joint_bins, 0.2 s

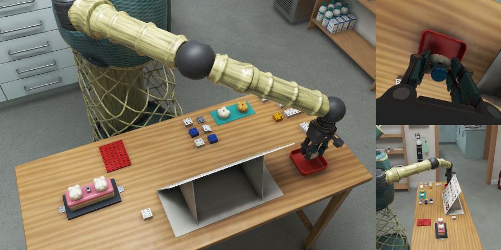R joints 96 -10 51 49 -57 -66 -112, 889 215 73, 0 0 -100, -32 -95 0, 45. Torso joints 641. Base. Camera 1195 -675 1204, -48 42 -77, 65 76 1

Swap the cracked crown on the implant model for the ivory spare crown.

128 128 128 127 128 128 127 83 128 128 128 128
